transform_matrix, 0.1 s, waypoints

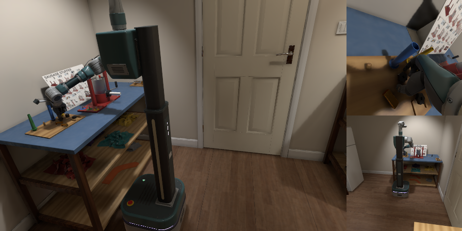R 625 -9 783, 0 0 -100, 71 -71 0, 29, tips 15 16 124, 15 77 125, 7 43 74, -10 40 66, -22 39 59. Base. Camera -514 967 1349, 29 -86 -43, -96 -29 -7
matrix: 0.708 0.706 -0.003 0.625 0.706 -0.708 0.001 -0.009 -0.001 -0.002 -1.000 0.783; gripper: 0.029; thumb: 0.015 0.016 0.124; index: 0.015 0.077 0.125; middle: 0.007 0.043 0.074; ring: -0.010 0.040 0.066; little: -0.022 0.039 0.059
base: 0.000 0.000 0.000

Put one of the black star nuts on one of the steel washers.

matrix: 0.708 0.706 -0.005 0.624 0.706 -0.708 -0.008 -0.009 -0.009 0.002 -1.000 0.784; gripper: 0.021; thumb: 0.015 0.022 0.124; index: 0.015 0.072 0.125; little: -0.021 0.039 0.059
